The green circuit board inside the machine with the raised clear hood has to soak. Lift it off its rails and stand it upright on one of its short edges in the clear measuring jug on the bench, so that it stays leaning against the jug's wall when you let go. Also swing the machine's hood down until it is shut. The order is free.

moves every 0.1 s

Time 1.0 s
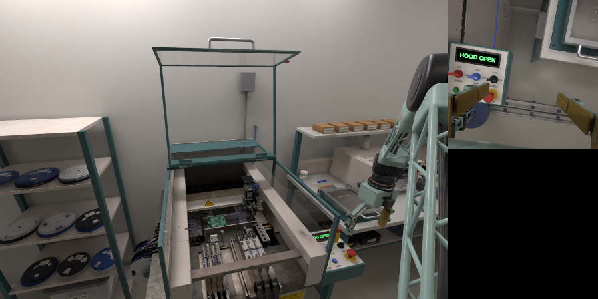C521 R666670429500600500597500524176e618505357 E486521

R500500500500500500460
R499493503500500500460
R497481509500500500460
R495467514500500500460
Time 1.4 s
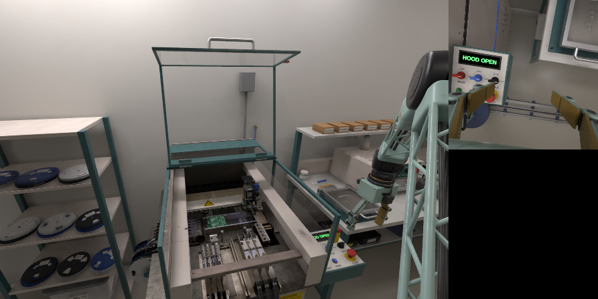C521 R665664431500600500597500524146e617503357 E486521

R493460517500500500460
R493455520500500500460
R493452521500501500460
R493451522499501500471
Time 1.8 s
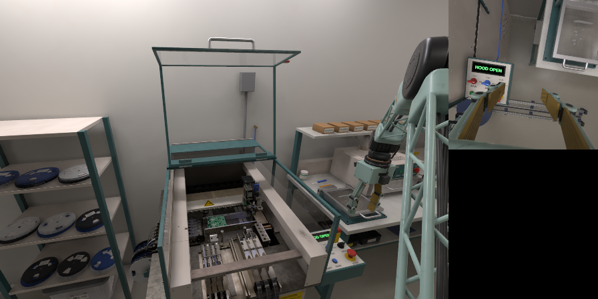C521 R662645440501600500597499523097e611498354 E486521

R492450522
R492451523500500501500
R493451522
R492450521
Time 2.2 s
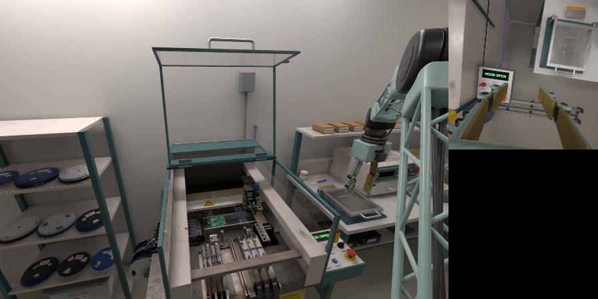C521 R659624449500600500597500523090e606494354 E486521

R490451522
R485452520
R479455518500501500500
R469460514
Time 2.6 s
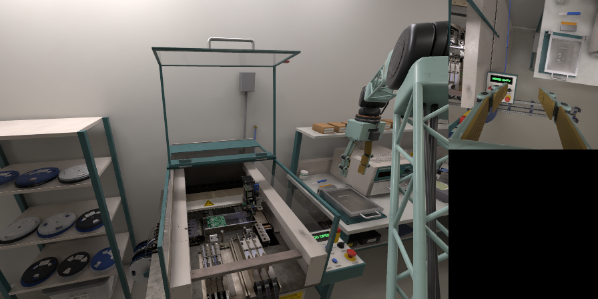C521 R651604457500600500598500522090e600492354 E486521

R461465509500500501500
R454473504
R450483499
R446491495499500502500
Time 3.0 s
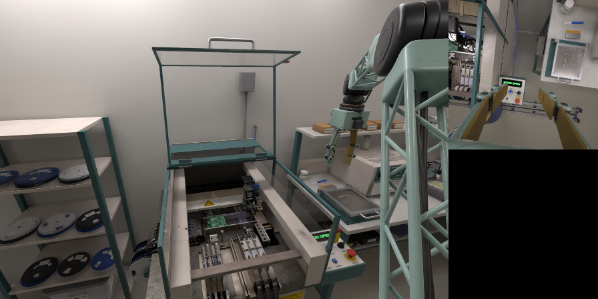C521 R632594458500600500598500522090e590486351 E486521

R446496491
R447499490
R446501489
R446501489499500503500
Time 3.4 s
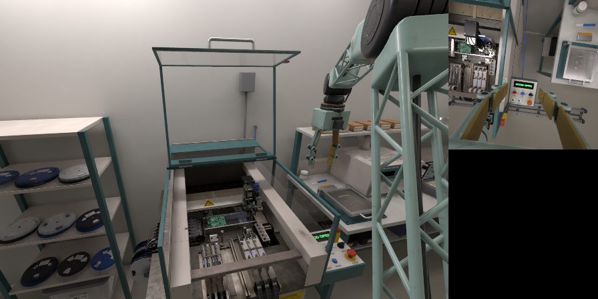C521 R609594453500600500598500522090e578478345 E486521

R446501489
R447500489
R446500489
R446501489499500502500
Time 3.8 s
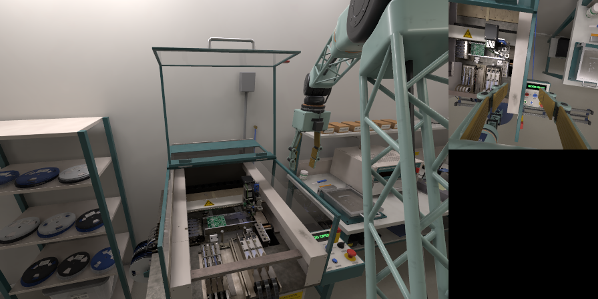C521 R586594449499600500598501522090e567473340 E486521

R447501489499500503500
R447501489
R446501489
R445501490
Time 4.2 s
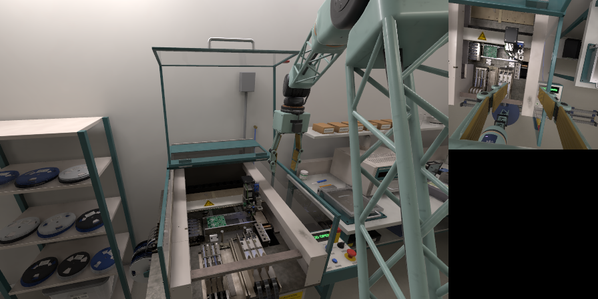C521 R563594444497600499598503522090e557469335 E486521

R446503490499500503500
R447506492
R447509495
R447513496500500503500
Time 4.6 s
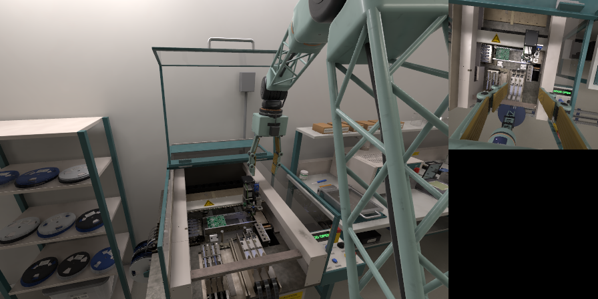C521 R540597441496600499598504522090e548467333 E486521

R448518499500500504500
R451523503
R453529506499500503500
R457533509499500503500
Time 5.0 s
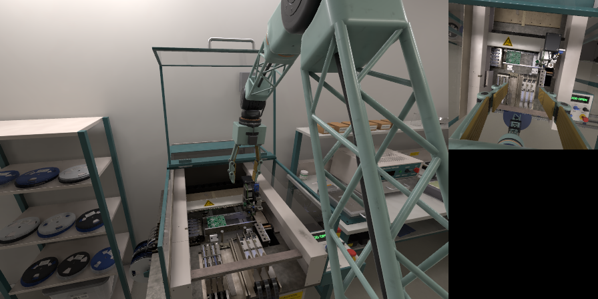C521 R520608442494600498597507521090e539470337 E486521

R462536512500500504500
R466540515500500504500
R469543517500500504500
R473545520
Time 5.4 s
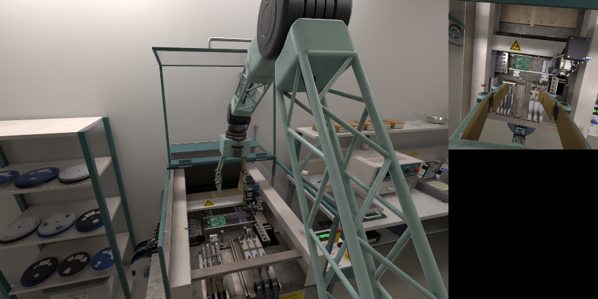C521 R505625448491599496597510521090e532479349 E486521

R478546521501500503500
R480546522501500504500
R482547522
R483544521502500503500
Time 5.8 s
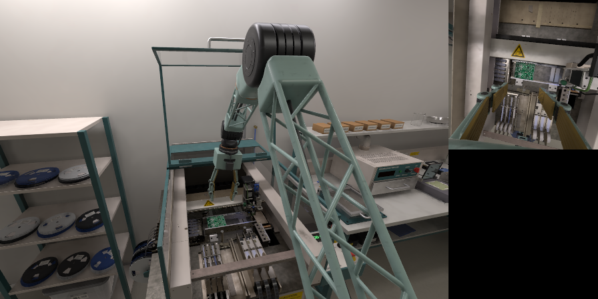C521 R497644457488599495597513521090e527491363 E486521

R484540519502500503500
R488533517
R491527513501500502500
R494516508
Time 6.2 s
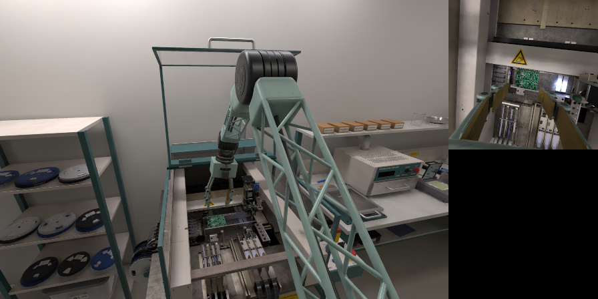C521 R491657463485599495596515522090e523502373 E486521

R498507504
hold
hold
R501500501
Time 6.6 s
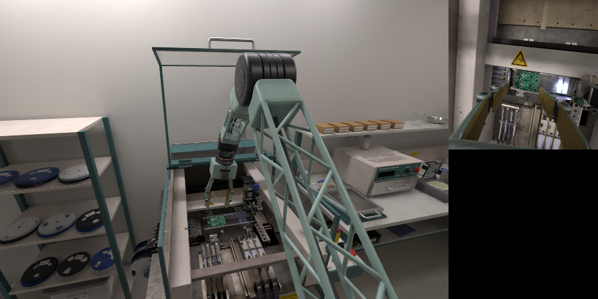C521 R491658463485599496596516522090e523503374 E486521

hold
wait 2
R500499500
hold
hold
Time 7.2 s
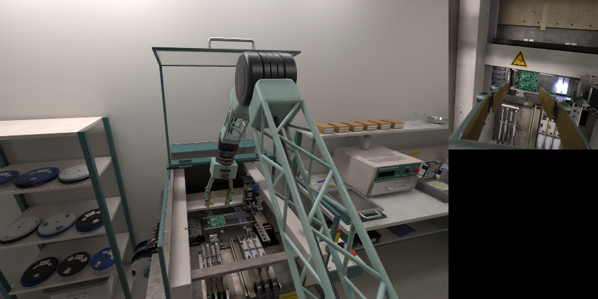C521 R491657463485599496596516522090e523503374 E486521

hold
E497500
E479501
E452501
E427502
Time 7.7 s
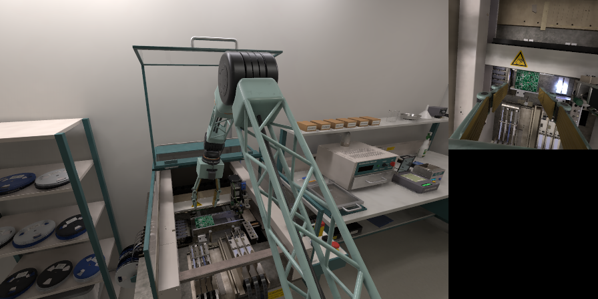C521 R466657461485599495593516532090e508503376 E480522

E420502
E436502
hold
hold
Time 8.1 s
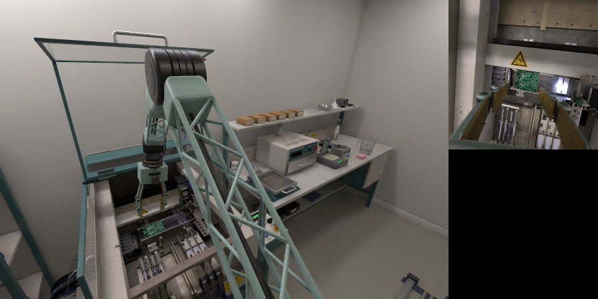C522 R408657445487599491582516555090e470503373 E466522

R500500501
hold
hold
hold
R501502500
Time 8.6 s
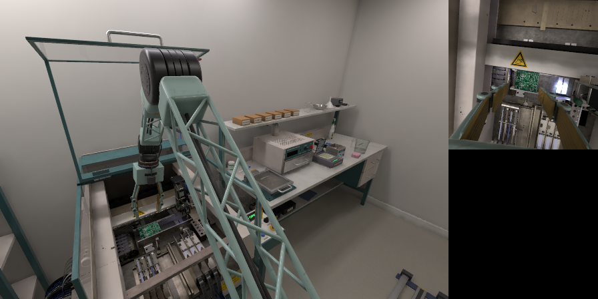C522 R406657444487599491582516556090e469503372 E465522

R502513502499500503500
R503526505497500505500
R505537509495500507500
R505542510495500508500
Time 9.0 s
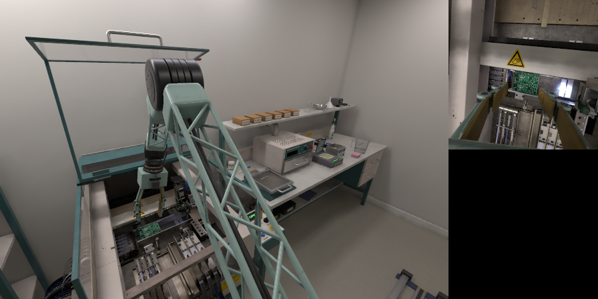C522 R407667446482598487581522555090e470509379 E465522

R503539507496501507500
R500535503497501505500
R497527499499500503500
R496521498
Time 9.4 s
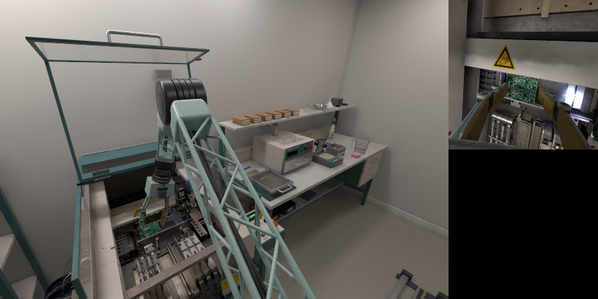C522 R407681447475595482579531553090e470519388 E465522

R495515497
R495512496
R495507496
R495501497
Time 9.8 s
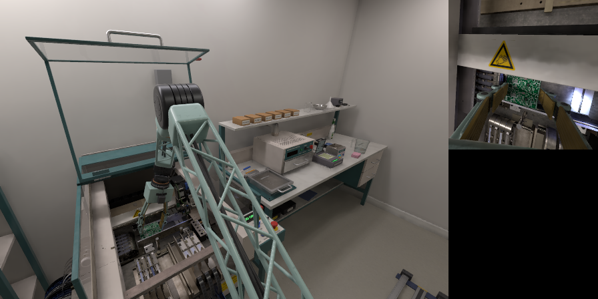C522 R405687446475595482579531554090e468522389 E465522

R497496498500500501500
R499493499499500502500
R499490500
R499490500499500502500
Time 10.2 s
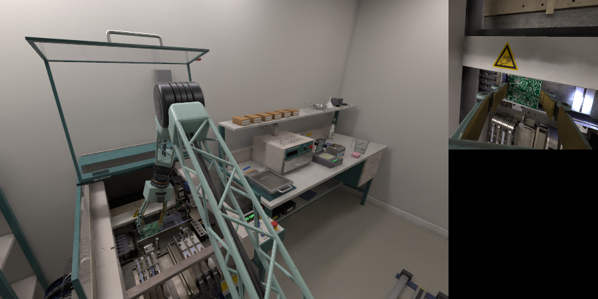C522 R404684445473595482578532553090e468520388 E465522

R499488499498500502500
R499487499498500502500
R497487499498500502500
R497487499498500502500
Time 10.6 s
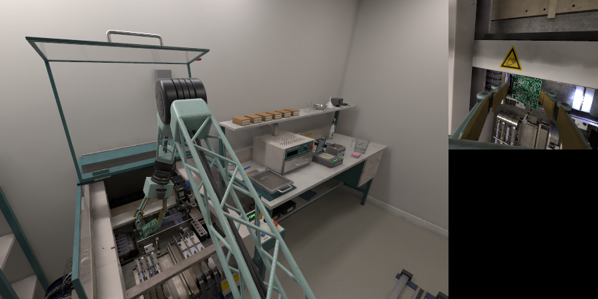C522 R404679445471594480577535552090e470518387 E465522

R497487498498500503500
R497487498
R497487497498500502500
R496488497498500502500
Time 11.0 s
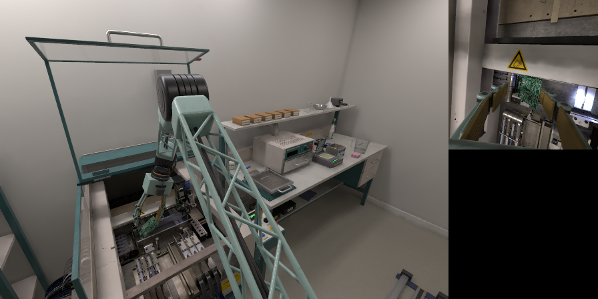C522 R402673444468592478576539552090e472516386 E465522

R496489497498500503500
R496490497
R497494499
R499498499499500501500
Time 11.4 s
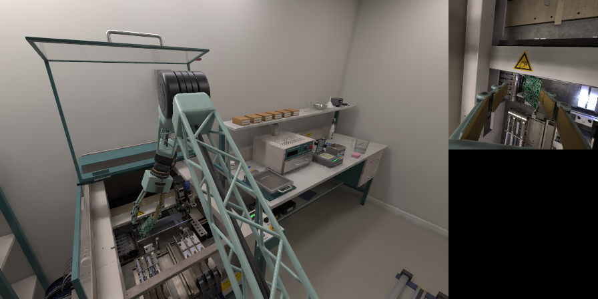C522 R401669443466591477575541551090e473514385 E465522

R500500500
hold
hold
hold
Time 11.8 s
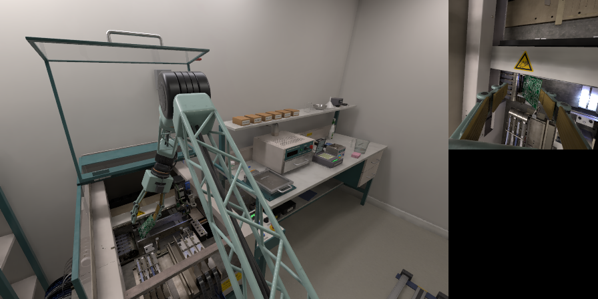C522 R401669443465591476575542551090e473514385 E465522

hold
R500501499
hold
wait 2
R500499500500500500460
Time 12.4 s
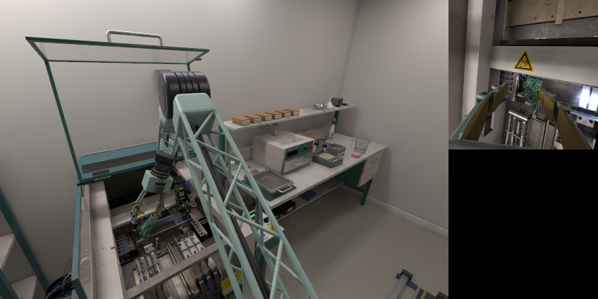C522 R401670443465591476575542551090e473514386 E465522

R500500500500500500460
R500500500500500500460
R500500500500500500460
R500500500500500500460
